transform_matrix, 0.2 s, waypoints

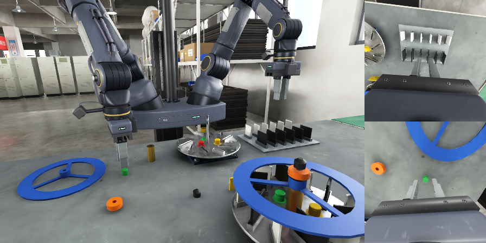R 448 -255 47, 0 -1 -100, -99 -17 0, 36. L 379 315 172, 0 0 -100, 0 100 0, 19. Base. Camera 976 -228 296, -92 26 -28, 28 96 -3
right matrix: 0.167 -0.986 -0.001 0.448 -0.986 -0.167 -0.012 -0.255 0.011 0.003 -1.000 0.047; gripper: 0.036
left matrix: -1.000 -0.002 -0.002 0.379 -0.002 1.000 0.002 0.315 0.002 0.002 -1.000 0.172; gripper: 0.019
base: 0.000 0.000 0.000

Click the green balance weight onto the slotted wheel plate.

right matrix: 0.166 -0.986 0.000 0.448 -0.986 -0.166 -0.012 -0.254 0.012 0.002 -1.000 0.045
left matrix: -1.000 0.000 -0.001 0.379 0.000 1.000 -0.001 0.315 0.001 -0.001 -1.000 0.172
